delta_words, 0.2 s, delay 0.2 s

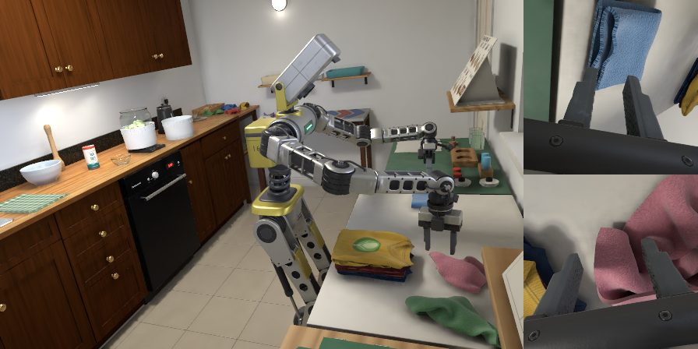R 449 646 1052, 0 100 0, 82 0 -57, 58. L 628 613 1581, -26 74 -62, -28 -67 -69, 26. Base. Camera 1501, -4 31 95, 99 14 0

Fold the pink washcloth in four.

R down 27 ccw 2 L right 0
